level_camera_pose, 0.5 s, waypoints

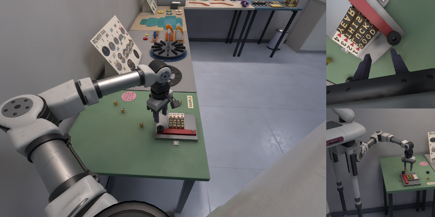R -11 497 433, 0 100 -1, -60 -1 -80, 45. Base. Camera 573, 0 72 69, 100 0 0
R497624358500600499440499420045 B500500500

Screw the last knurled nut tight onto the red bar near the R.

R497625387500600499530499405056
